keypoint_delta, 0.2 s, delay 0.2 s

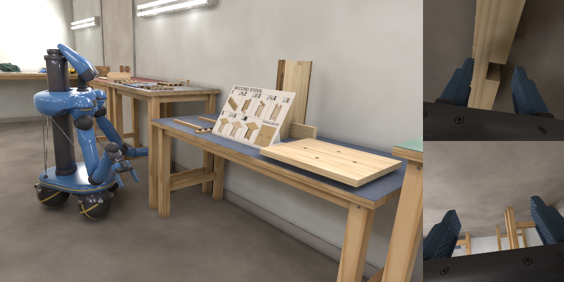R -434 674 1570, 52 74 -42, 61 2 79, 94. L -400 995 2500, 11 99 -13, 77 -1 64, 51. Base. Camera 1089, 1 26 97, 100 -4 0

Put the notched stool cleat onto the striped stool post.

L512505455479503534472504528 B500500500
